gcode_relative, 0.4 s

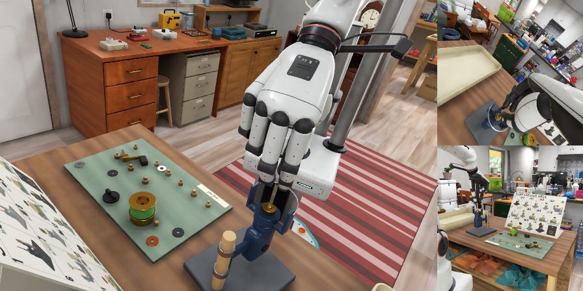R 606 58 243, 0 1 -100, 100 -7 0, 13, tips 21 49 177, 34 83 178, 9 84 178, -14 57 94, -30 56 85. Base. Camera 1015 96 520, -79 -30 -53, -43 89 15

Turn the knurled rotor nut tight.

G91 G1 X-0.1 Y0.5 Z-41.7 A0.0 B0.0 C0.0 S13.3
